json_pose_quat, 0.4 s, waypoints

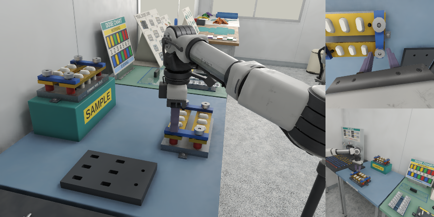R 654 58 83, 0 1 -100, -13 99 1, 38. Base. Camera 596 683 429, 13 -89 -44, -99 -16 4
{"arm": {"position": [0.654, 0.058, 0.083], "rotation": [0.000, -0.063, 0.998, 0.003], "gripper": 0.038}, "base": [0.000, 0.000, 0.000]}

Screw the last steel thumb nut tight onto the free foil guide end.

{"arm": {"position": [0.647, 0.046, 0.149], "gripper": 0.060}}
